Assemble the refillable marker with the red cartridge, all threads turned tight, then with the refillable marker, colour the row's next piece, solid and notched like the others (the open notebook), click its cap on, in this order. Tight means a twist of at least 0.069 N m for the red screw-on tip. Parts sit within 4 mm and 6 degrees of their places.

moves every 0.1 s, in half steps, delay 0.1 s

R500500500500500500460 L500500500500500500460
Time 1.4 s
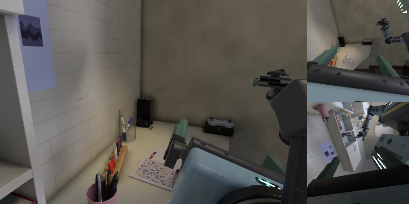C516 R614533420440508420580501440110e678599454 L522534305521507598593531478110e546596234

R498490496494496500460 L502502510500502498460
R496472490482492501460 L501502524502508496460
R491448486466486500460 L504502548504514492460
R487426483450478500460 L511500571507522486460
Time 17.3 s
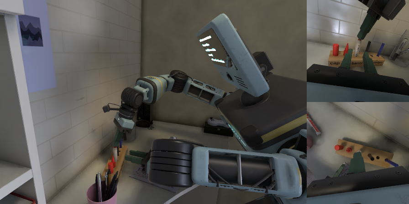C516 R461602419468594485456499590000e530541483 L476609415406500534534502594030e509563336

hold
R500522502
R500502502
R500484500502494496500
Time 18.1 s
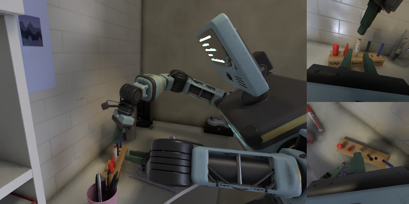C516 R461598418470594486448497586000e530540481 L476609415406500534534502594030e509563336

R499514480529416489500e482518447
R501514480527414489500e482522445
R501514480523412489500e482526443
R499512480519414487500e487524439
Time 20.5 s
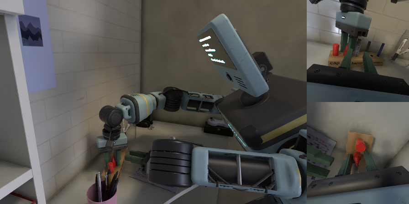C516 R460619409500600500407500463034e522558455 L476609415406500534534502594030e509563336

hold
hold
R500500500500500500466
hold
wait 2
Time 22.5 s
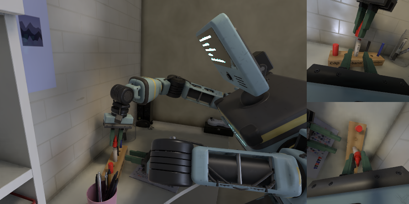C516 R461600418483598492408482464019e526545475 L476609416406500534534502594030e509563336

hold
hold
hold
R500508498500498500500 L492500504
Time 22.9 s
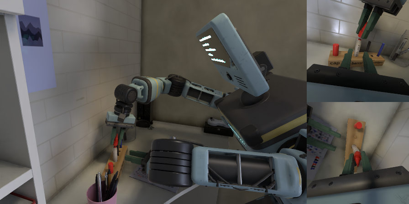C516 R461600419480598490409478464019e528545478 L476609415406500534534502594030e509563336

R500514498 L480502507
R500514500 L471504511
R500510500 L467504513500500498500
R498506500 L467502513e501498512
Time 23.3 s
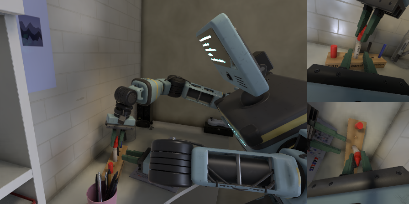C516 R461602419480598490410478464019e527546479 L471609417406500534534502594030e509563337

R496502498502500498500 L469500511
R496502498507500488500 L474500509
R498504498511500478500 L476502509
R500504498513500475500 L476502509
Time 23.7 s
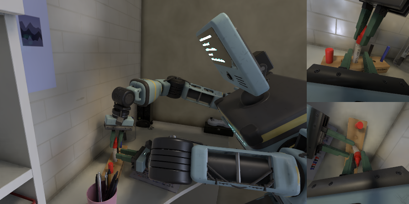C516 R460603419486599493408484463019e526547476 L465610420406500534534502594030e510563338

R500504500513500475500 L476500509
R502506500509500484500 L480498507
R502506500 L484500505
L490500504
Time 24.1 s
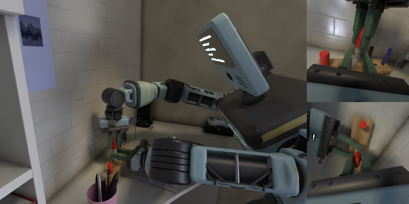C516 R460604419500600500407500462019e523549463 L460610421406500534534502594030e510564339

hold
hold
hold
hold
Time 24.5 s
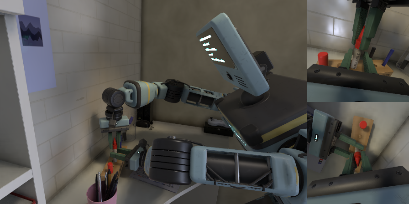C516 R460604419499600500407499462019e524549464 L459610422406500534534502594030e510564340

hold
hold
hold
hold
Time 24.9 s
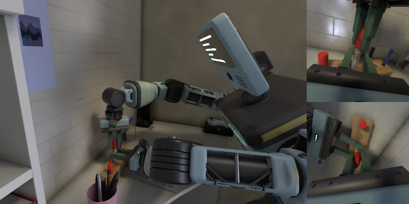C516 R460604419499600500407499462019e524549464 L459610422406500534534502594030e510564340

hold
L500500500500500500485
hold
hold
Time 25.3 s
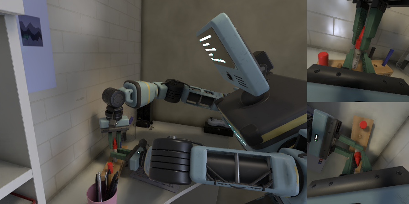C516 R460604419499600500407500463019e524549464 L459610421406500534534502594018e510564340

R502506500 L502500502500500500496
R502506500500514498500
R502506500500540498500e502496496
R502506500500570498500
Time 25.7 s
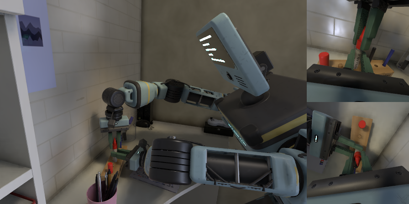C516 R461604419500600500405500470019e524549464 L459610421406500534534502594017e510564340

R502506500500594500500
R502506500500606500500e500490496
R502506500500610498500
R500506500500612498500
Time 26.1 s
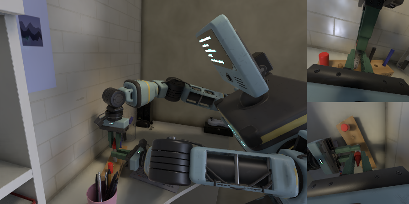C516 R461604419499600501407499537019e524548464 L459610421406500534534502594017e509564339

R500506500500612500500e502492496
R500506500500612500500
R500506500500612500500
R500506500500612500500e502494496
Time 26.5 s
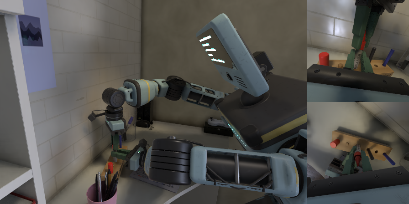C516 R461604419500600501463499593019e524546462 L459610421406500534534502594017e510564340

R500506500498612500500
R500504498498612500500e502488494
R500504498500612500500
R500504498500610500500
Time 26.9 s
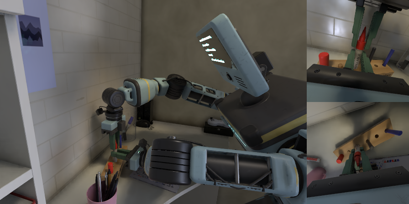C516 R461604419500600501542499591019e525544461 L459610421406500534534502594017e510564340

R500504498500610500500e504490494
R500504500500612500500
R500504498500610500500e504490492
R500504498500610502500
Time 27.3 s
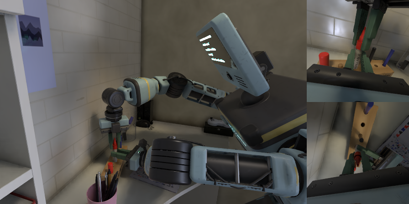C516 R461604419501600501595499532019e525542460 L459610421406500534534502594017e510564340

R500504498500612502500e504486492
R500504498500604500500
R500504500500588500500e500502502
R500504500500564500500
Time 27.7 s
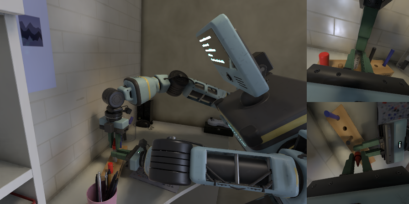C516 R461604419500600501590500456019e526539458 L459610421406500534534501594017e510564339

R500504500500532500500
hold
hold
R500504500500500500510
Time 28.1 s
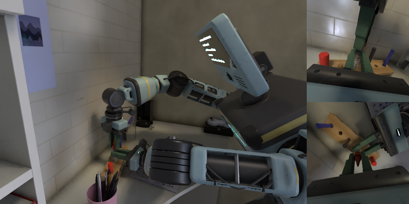C516 R461604419500600501579500438019e526540459 L459610421406500534534501594017e510564339

hold
hold
hold
R502500500500496500500
R500500500500474500500
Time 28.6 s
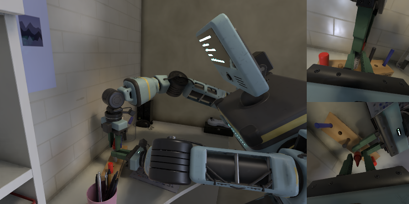C516 R461605419500600501579500438029e526540459 L459610422406500534534502594017e510564340

R500500500500446500500
R500500500500420500500
R500500500498402500500e498506506
R500500500498394500500
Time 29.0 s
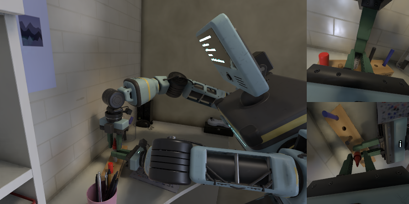C516 R461605419500600501592500462029e525542460 L459610422406500534534502594017e510564340

R500500502500392500500
R500500502500392500500e498510506
R500500500500394500500
R500500500500392500500
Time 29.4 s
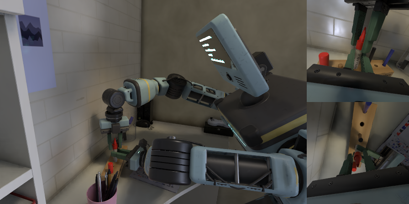C516 R461605419500600500588500547029e525543461 L459610422406500534534502594017e510564340

R500500500500392500500e498508504
R500502500500392500500
R500500500500394500500
R500502500500392500500e498510504
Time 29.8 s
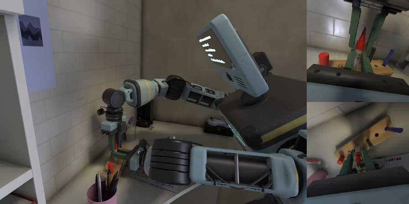C516 R461605419500600500529500596029e524545462 L459609422406500534534502594017e510564340

R500500502500392500500
R500498500500392500500
R500500500500392500500e496506498
R500502500502392500500
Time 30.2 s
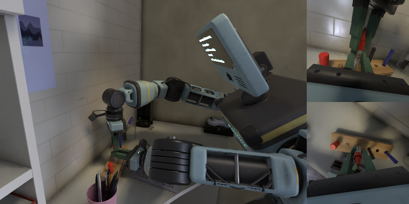C516 R461604419500600500452500588029e524548464 L459610422406500534534502594017e510564340

R500500500502392500500
R500500500500392500500e500506504
R500500500500392500500
R500500500500392500500
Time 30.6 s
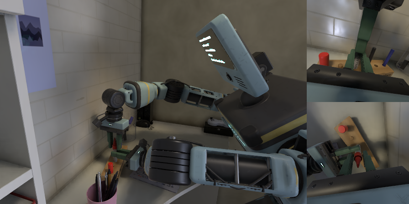C516 R461605419500600501404500526029e524549464 L459610422406500534534502594017e510564340

R500502500500394498500e498506500
R500500500500408500500
R500498500500424500500
R500500500500454500500
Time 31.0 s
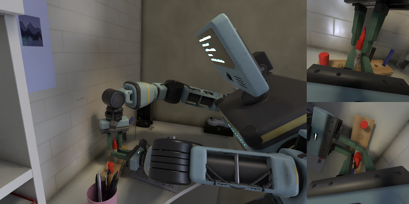C516 R461605419500600501411500454029e523551464 L459610422406500534534502594017e510564340

R498500500500482500500
R500500500
hold
R500500500500502500471
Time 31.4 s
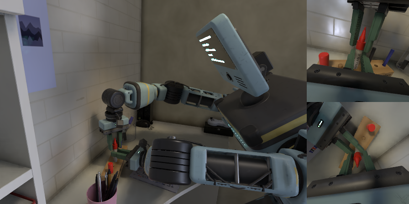C516 R461605419500600501423501436029e523551464 L459610422406500534534502594017e510564340

hold
hold
hold
R500500500500502500500
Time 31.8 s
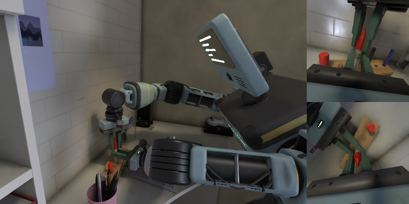C516 R461605419500600501423501437019e523551464 L459610422406500534534502594017e510564340

R500500500500526500500
R500500500500554500500e500492500
R500500500500580500500
R500500500500598500500
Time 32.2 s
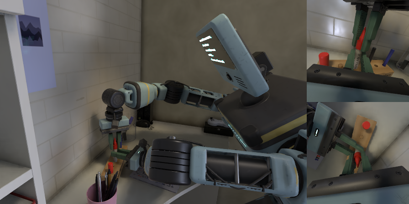C516 R461605419500600501412500453019e523551464 L459610422406500534534502594017e510564340

R500500500500606500500e502492496
R500500500500608500500
R500500500500608500500
R500502500500608500500e502490496
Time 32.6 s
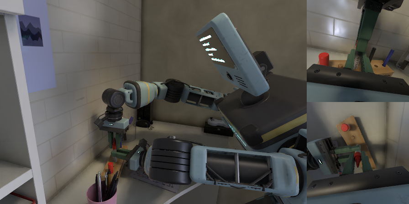C516 R461605419500600500406500535019e524549464 L459609422406500534534502594017e510564340

R500500500500608500500
R500500498500608500500
R500500500500608500500e502490496
R500500500500608500500
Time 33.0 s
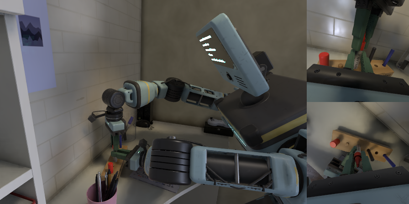C516 R461605419500600500460500591019e524548463 L459610422406500534534502594017e510564340

R500500500500608500500
R500500498500608500500e502490494
R500500498500608500500
R500500498500606500500
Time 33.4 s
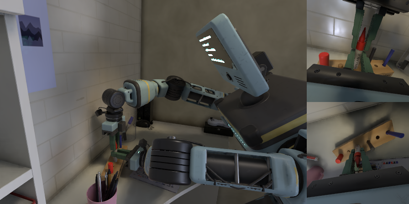C516 R461605419500600501537499593019e524546462 L459610421406500534534501594017e510564339

R500500500500608500500e502488492
R500500500500608500500
R500500498500608500500
R500500498500608500500e504488492
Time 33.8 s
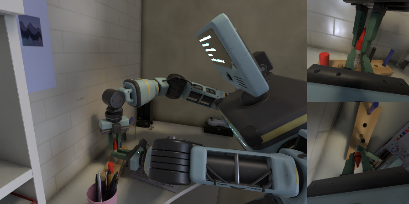C516 R461605419500600501592500539019e525544461 L459610421406500534534501594017e510564339

R500500498498608500500
R500500498498606500500
R500500498500592500500
R500500498500576500500e504488490
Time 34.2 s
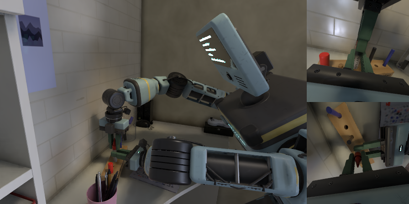C516 R461605419500600501596500471019e525542460 L459610421406500534534502594017e510564339

R500500498500546500500
hold
R500500498498502500500
hold
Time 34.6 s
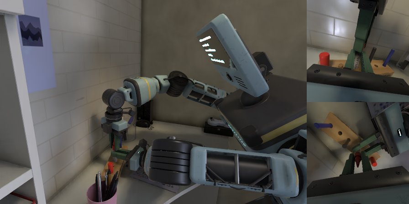C516 R461605419500600501579501438019e526540459 L459610421406500534534501594017e510564339

R500500498500500500510
hold
R500500500
hold
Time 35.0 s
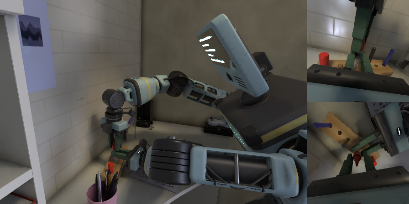C516 R461605419500600501578501438029e526540458 L459610422406500534534502594017e510564340

R500500502498496500500
R500500500498474500500
R500500500500444500500
R500500500502418500500
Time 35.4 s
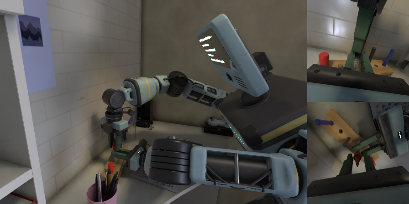C516 R461605419500600500586500449029e526540459 L459610422406500534534502594017e510564340

R500500502500402500500e496510506
R500500502500396500500
R500500502500392500500
R500500500500392500500e498506504
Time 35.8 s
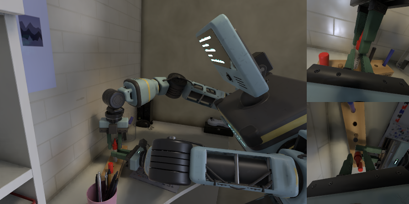C516 R461605419500600501598500518029e525543461 L459610422406500534534502594017e510564339

R500500500500392500500
R500500498500392500500
R500502500500394498500
R500500502500394498500e498508500
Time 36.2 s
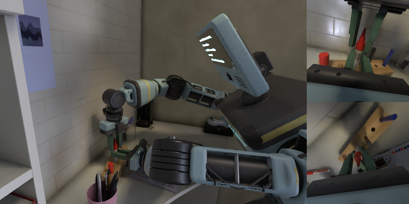C516 R461605419500600500555500583029e524545462 L459610422406500534534502594017e510564340

R500500500500392500500
R500500500500392500500
R500502500500392500500e498508502
R500500500500392500500
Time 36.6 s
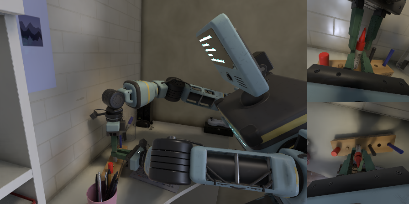C516 R461605419501600500480500598029e524547463 L459610422406500534534502594017e510564340

R502498500500392500500
R500500500500392500500e502506506
R500502500500392500500
R500500500500392500500
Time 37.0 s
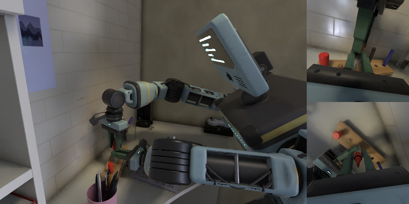C516 R461605419500600500422500562029e524549464 L459610422406500534534502594017e510564340

R500500500500392500500e498506502
R500500500500392500500
R500500500500394500500
R500502500500406500500e498502500
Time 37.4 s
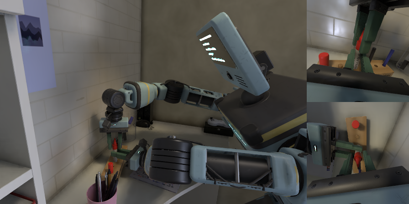C516 R461605419500600500403500477029e523550464 L459609422406500534534502594017e510564340

R500500500500424500500
R500498500500456500500
R500500500500484500500
R500500500
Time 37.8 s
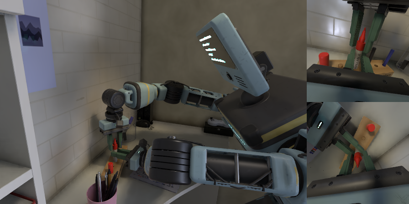C516 R461605419500600501423501437029e523551464 L459610422406500534534502594017e510564340

hold
R500500500500500500471
hold
hold
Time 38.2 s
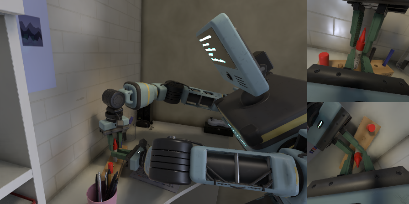C516 R461605419500600501423501436020e523551464 L459610422406500534534502594017e510564340

hold
R498500500500504500500
R498500500500526500500
R500500500500554500500
